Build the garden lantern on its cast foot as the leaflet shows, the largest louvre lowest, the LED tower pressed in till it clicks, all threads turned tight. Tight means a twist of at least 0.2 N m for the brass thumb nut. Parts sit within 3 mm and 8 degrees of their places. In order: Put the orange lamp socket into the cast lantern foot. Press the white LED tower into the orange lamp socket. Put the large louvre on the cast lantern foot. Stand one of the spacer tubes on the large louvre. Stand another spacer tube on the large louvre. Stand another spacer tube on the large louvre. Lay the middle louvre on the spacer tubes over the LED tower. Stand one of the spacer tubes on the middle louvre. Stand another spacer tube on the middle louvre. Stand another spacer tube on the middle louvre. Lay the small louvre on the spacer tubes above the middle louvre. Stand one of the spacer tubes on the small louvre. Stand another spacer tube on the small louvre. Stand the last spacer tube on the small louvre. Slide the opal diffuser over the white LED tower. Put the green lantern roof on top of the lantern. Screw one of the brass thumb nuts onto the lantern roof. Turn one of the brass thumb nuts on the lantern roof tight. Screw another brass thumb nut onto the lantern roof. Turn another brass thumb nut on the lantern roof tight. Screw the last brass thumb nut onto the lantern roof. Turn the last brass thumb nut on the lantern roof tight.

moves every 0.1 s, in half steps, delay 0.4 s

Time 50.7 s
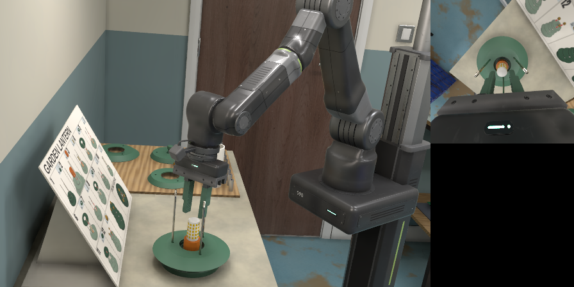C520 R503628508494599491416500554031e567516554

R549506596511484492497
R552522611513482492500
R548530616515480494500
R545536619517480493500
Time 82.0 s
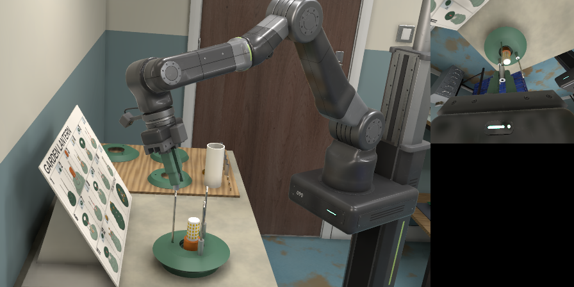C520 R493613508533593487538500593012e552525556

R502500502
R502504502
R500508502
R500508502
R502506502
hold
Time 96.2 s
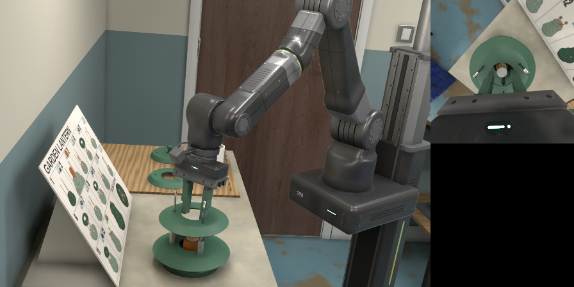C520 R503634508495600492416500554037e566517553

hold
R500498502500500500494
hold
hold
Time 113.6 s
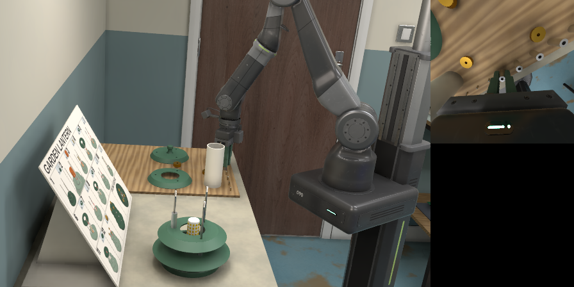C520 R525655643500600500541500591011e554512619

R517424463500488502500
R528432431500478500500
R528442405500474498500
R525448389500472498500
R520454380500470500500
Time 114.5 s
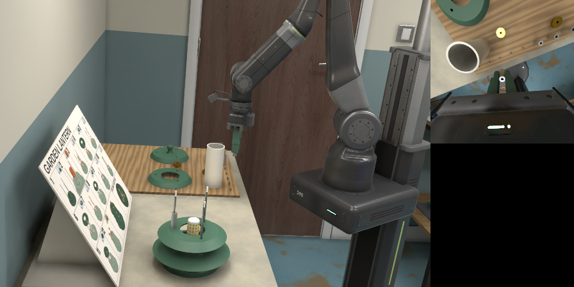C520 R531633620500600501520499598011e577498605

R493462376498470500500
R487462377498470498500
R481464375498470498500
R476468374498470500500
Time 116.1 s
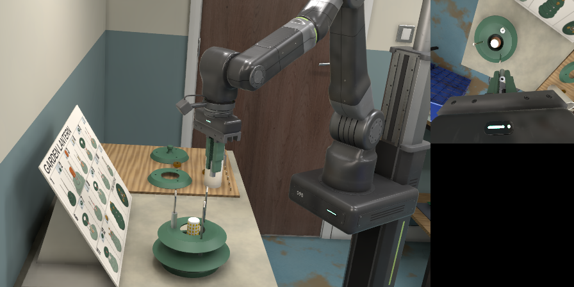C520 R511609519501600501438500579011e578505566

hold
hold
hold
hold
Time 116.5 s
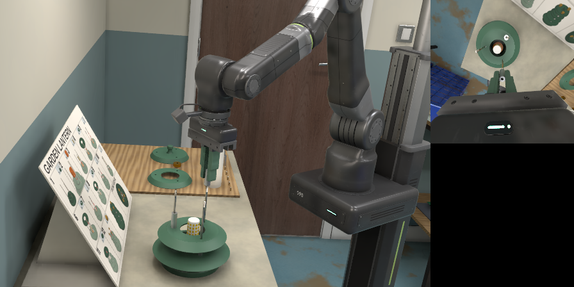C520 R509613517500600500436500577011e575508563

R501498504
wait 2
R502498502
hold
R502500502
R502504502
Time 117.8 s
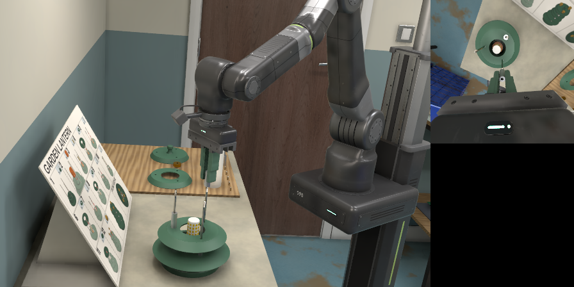C520 R509614517500600500436500577011e575508562

hold
R502526502
R502556502
R500578502
R500582502
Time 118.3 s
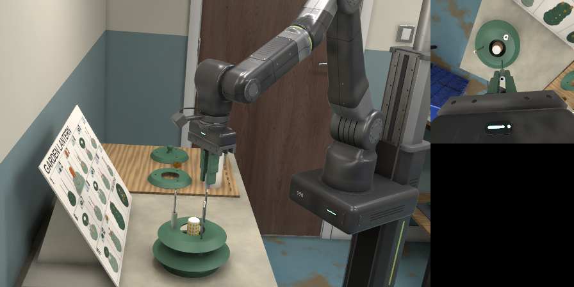C520 R509615517500600500436500577011e575508562

R502568502
R502546502498500500510
R502522502
R500506502500500500500
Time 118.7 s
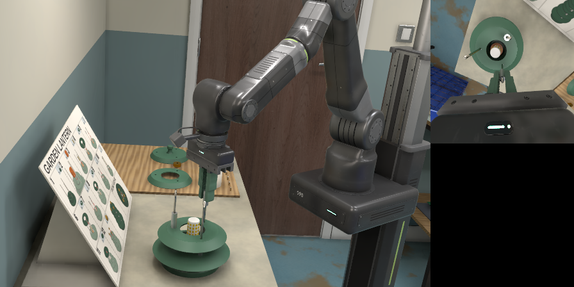C520 R509628517500600500436500577011e571511558

hold
hold
R502498502
hold
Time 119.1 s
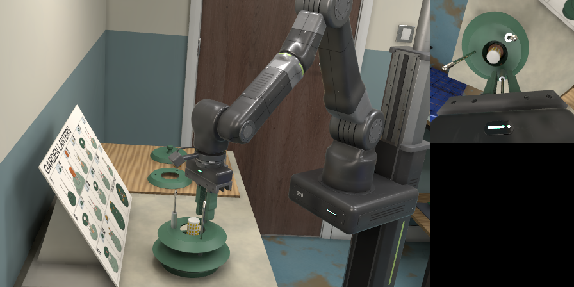C520 R509637517500600500436500577021e567516554

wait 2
R500472502
R500442502
R502418502
R503408506500502500500
R504420524500506500500
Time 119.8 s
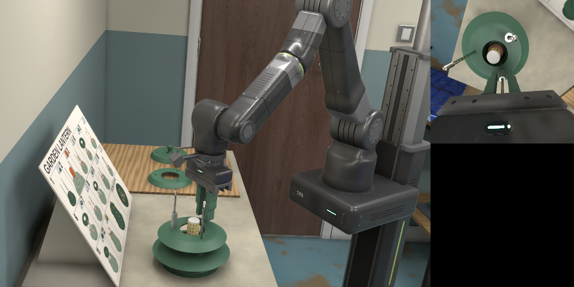C520 R509636517500600500436500577021e567516554

R506442550500512500500
R509464586500520500500
R513476613500526500500
R516484627500528500500
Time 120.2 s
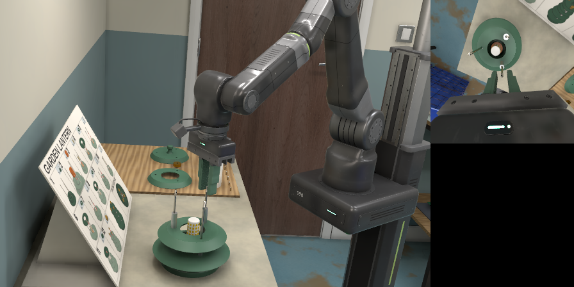C520 R509619518500600500437500578021e573510560

R516490629502528500500
R516494629502530500500
R518496629500530500503
R518498629500528500500
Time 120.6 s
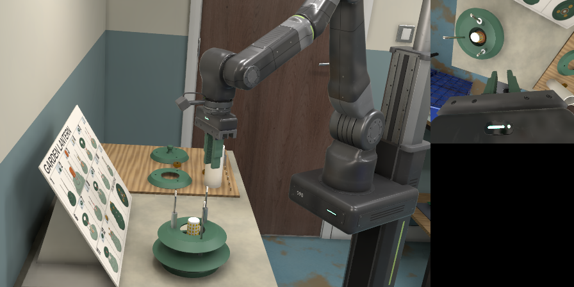C520 R511611538500600499450500587021e579502573

R516502631502528500500
R514504629502530500500
R516506629502530500500
R516510629502528500500
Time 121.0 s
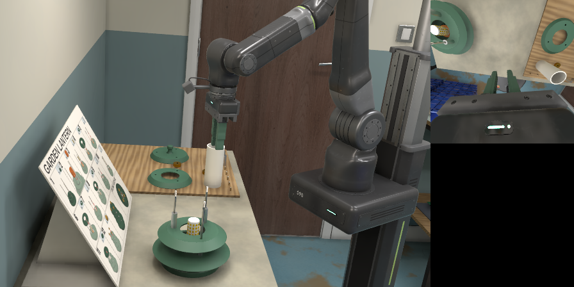C520 R515610566500600499470501596021e585497586

R516514629502528500500
R514520627502530500500
R516526627502530500500
R513532625502530500500
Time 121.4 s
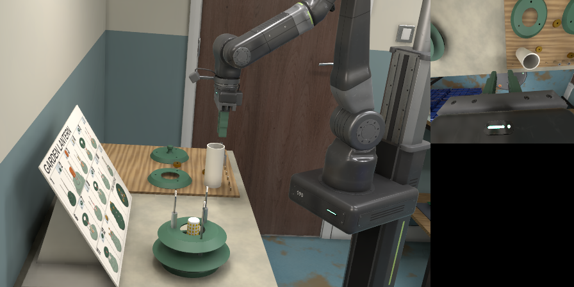C520 R518611594500600499492501600024e590495596

R513540621502528500500
R512554616504528499500
R513566609504530499500
R512586591502530500500
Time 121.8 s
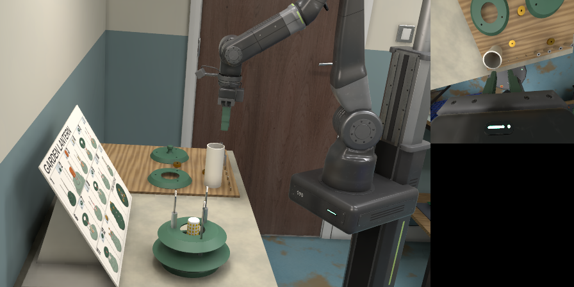C520 R521616621500600499514501599024e588495603

R509598569502528502500
R504592540502522502500
R502572516502514500500
R500540502502506500500
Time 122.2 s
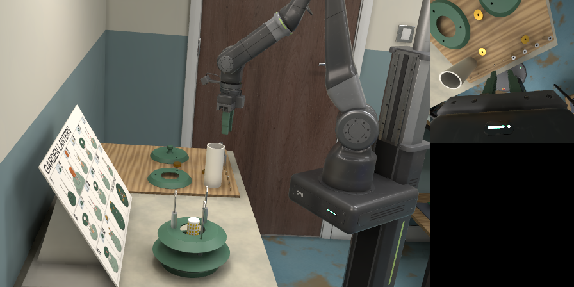C520 R524629645500600499536501593024e577499613

hold
R502500500
R502500500
hold
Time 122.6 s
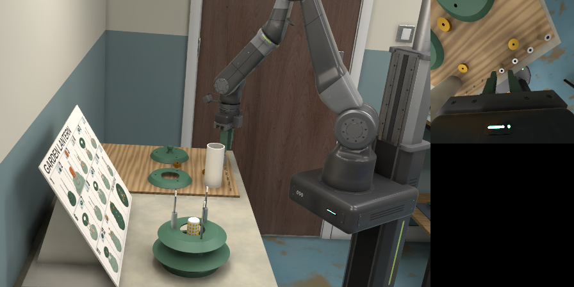C520 R525647653501600499549500587024e561507622

hold
R500500498
R499500496
hold
hold
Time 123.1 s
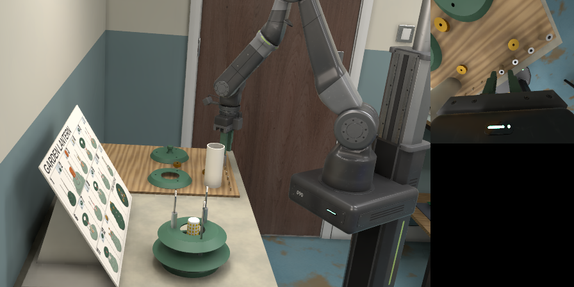C520 R525647653500600500549500587024e560508623

hold
R502516498
R502532498
R502536500
R502528500
R502514500
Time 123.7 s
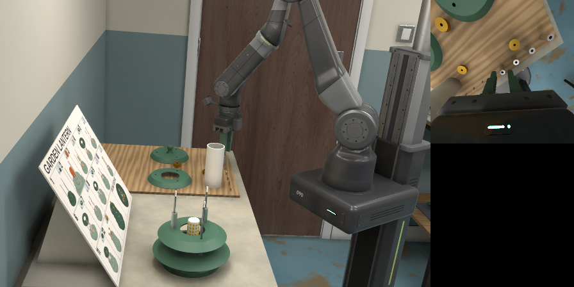C520 R524647653500600500549500587024e560508623

hold
hold
R502498498500500500482
hold
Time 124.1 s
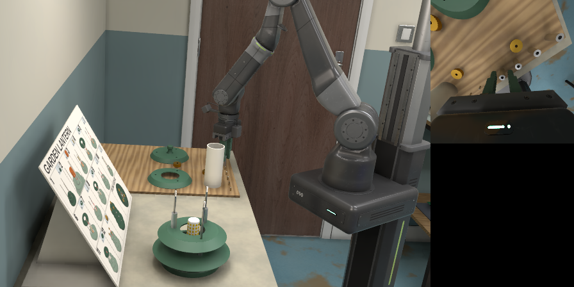C520 R524654653500600500549500587024e554512625

hold
hold
hold
hold
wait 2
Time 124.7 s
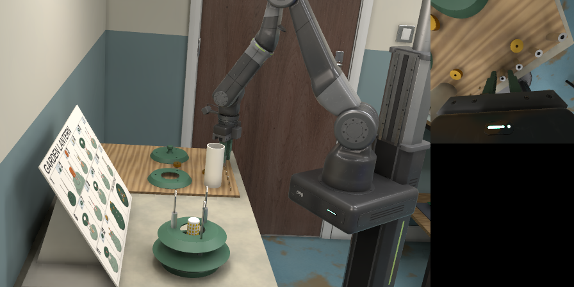C520 R525655653500600500549500587024e554513625

R502464500
R501428496500496500500
R499400480500486502500
R498390458500478500500
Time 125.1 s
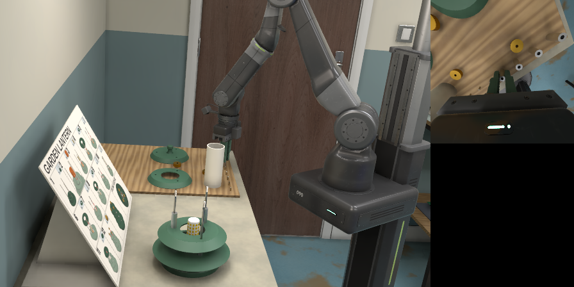C520 R525655653500600500549500587011e554513625

R495398430500474500500
R492414408500472500500
R489432392500472498500
R488444382498472498500
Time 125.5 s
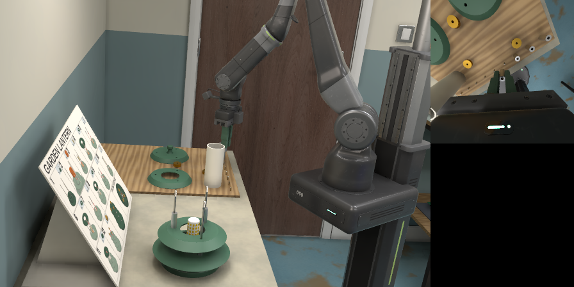C520 R524638650499600500543500591011e565505620

R487454377498470500500
R487462375498470500500
R486468373498472498500
R486474373498472498500
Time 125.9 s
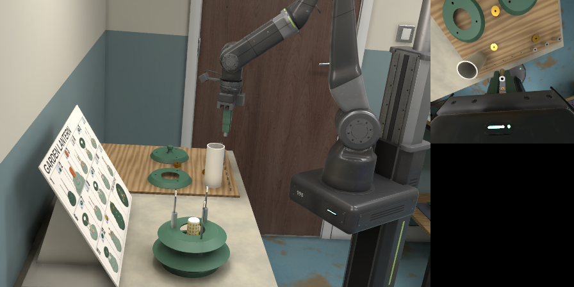C520 R522621630500600501523499597011e582497608

R486478371498472500500
R488480370498472500500
R488482370498472500500
R486486369498472500500
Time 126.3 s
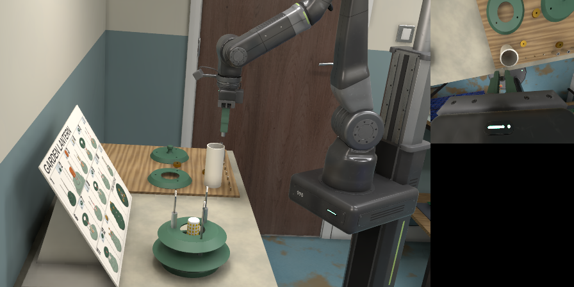C520 R519613603500600501501499600011e590495600

R486490369498472500500
R486492369498472500500
R486494369500472498500
R486496369500470498500
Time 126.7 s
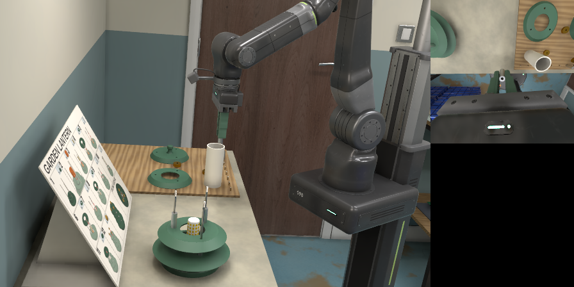C520 R517608575500600501480499598011e590495593

R486498369498470500500
R488500370498472500500
R488502370498472500500
R486506371498472500500
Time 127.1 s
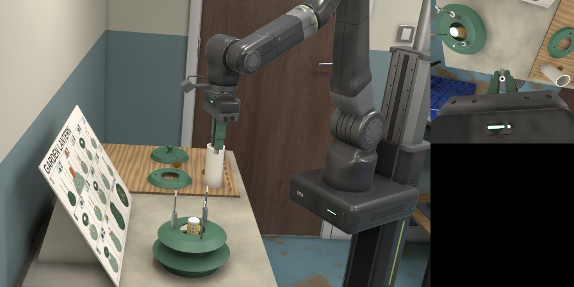C520 R513606547500600501460499592011e585498582

R487512377498474500500
R489518388498476500500
R493526426498484500500
R497532468498492500500
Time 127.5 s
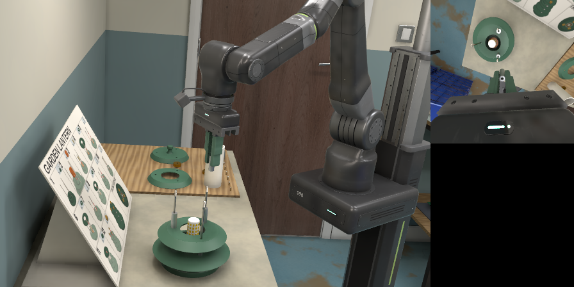C520 R510606518500600501441500581011e579504568

R499522492498496500500
hold
hold
hold
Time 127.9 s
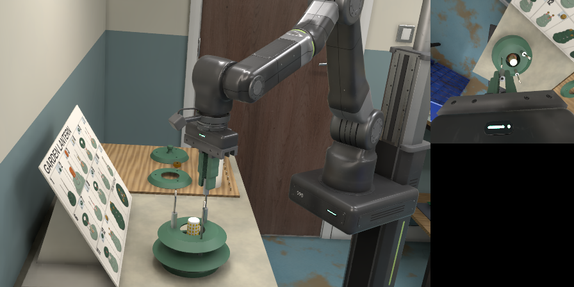C520 R508611498500600500430500571011e573513553

hold
hold
R501498506
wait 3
R502504502
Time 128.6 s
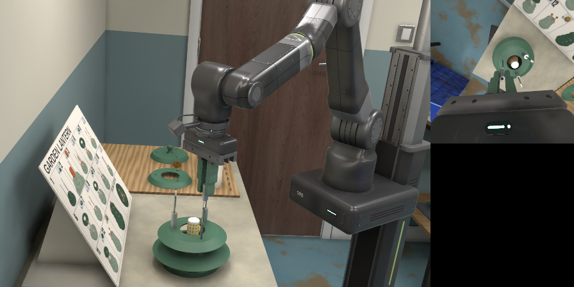C520 R508612498500600500429500571011e572514552

R502508502
R502508502
R500508502
hold
hold
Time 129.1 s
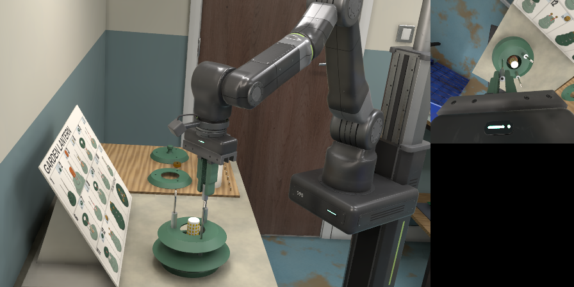C520 R508613498500600500429500571011e572514552

hold
hold
hold
R502526502
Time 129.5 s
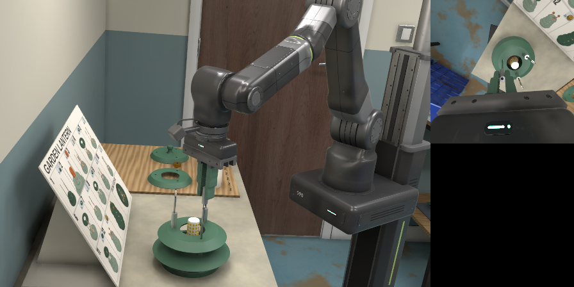C520 R508615498500600500429500571011e572515551

R502556502
R500578502
R500584502
R503568504
R503546504500500500510
R502522502
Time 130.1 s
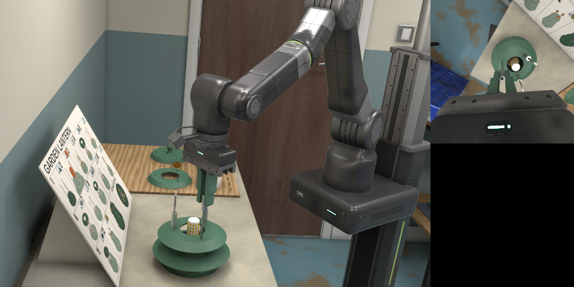C520 R508621498500600500429500571011e570517550

hold
hold
hold
hold
